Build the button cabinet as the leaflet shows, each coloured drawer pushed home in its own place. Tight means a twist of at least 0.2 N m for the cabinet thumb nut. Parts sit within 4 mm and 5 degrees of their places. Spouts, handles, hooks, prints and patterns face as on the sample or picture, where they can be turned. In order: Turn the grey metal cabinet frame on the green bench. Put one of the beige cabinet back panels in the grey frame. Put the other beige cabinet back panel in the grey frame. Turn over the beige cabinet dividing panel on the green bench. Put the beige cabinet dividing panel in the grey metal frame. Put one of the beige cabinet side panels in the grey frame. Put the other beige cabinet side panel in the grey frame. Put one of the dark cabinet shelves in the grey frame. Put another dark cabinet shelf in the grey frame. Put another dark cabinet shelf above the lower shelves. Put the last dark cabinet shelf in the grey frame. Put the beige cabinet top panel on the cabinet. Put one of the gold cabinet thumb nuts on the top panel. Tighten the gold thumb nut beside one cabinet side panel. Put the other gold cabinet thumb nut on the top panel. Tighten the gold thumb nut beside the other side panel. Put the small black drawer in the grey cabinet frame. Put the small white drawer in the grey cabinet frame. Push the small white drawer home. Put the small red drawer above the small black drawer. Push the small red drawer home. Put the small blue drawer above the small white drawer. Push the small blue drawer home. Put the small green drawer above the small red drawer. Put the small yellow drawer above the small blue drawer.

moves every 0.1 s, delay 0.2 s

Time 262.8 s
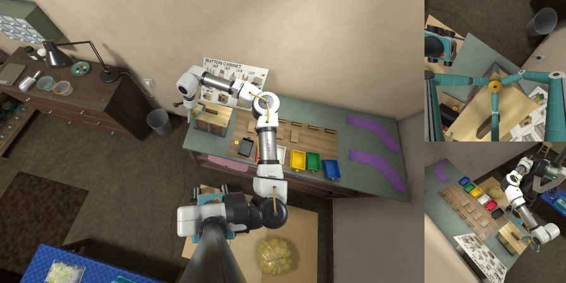C570 R473719371500600500518500598025t500481668i517510667m484509668e555637332

R499501499500505499500t500504498i498499498m503499498
R499501498500514499500t500509496i494497496m506496496
R499501498500526500500t500509495i492497495m508495495
R499500498500545500500m507495496
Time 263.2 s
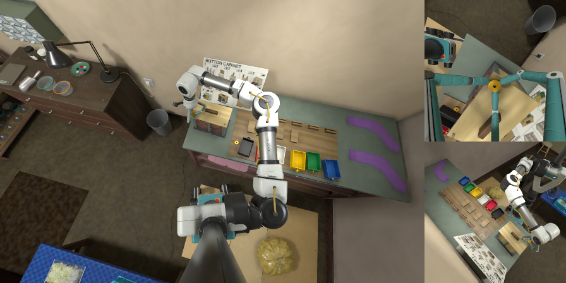C570 R473719371500600500522500597023t500482668i515508667m485509668e555637332

R499500499500560500500t500507497e493500499
R499500499500571500500i492496496m508494496
R500500499500576500500t500508496i491495495m509494495
R500500499500578500500t500509496
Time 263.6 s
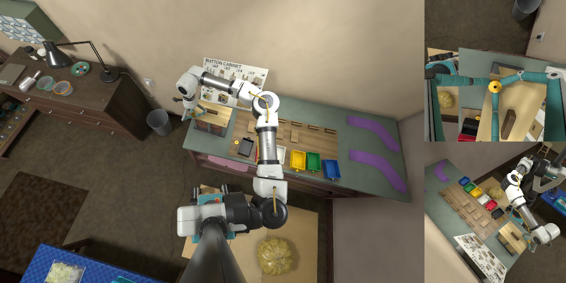C570 R473719371500600500565500576021t500483667i515509667m485509667e555636332

R499500499500579500500t500510495i490494495m511493494
R499500499500580500500
R499500499500580500500e491496499
R500500499500579500500t500509495
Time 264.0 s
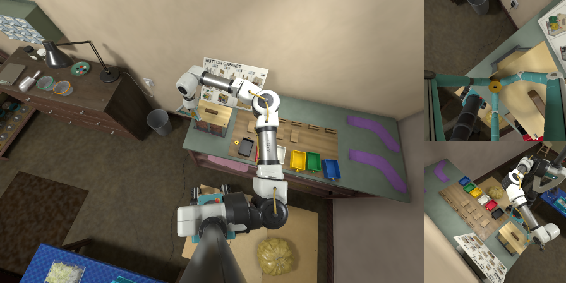C570 R473719371500600500600500501021t500483667i514509667m485508667e554634331

R499500499501579500500
R500500499501579500500
R499500499500577500500
R500500499500567500500
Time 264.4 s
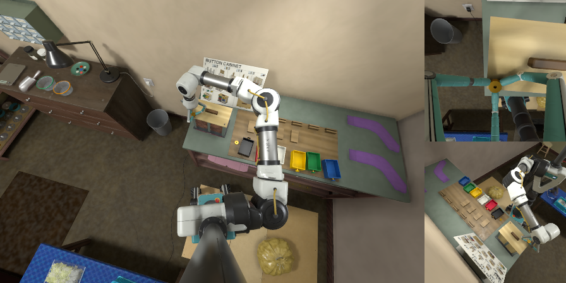C570 R473719371500600500565500424021t500483667i514509667m485509667e554630330

R500500499500553500500
R500500499500534500500
R500500499500518500500
hold
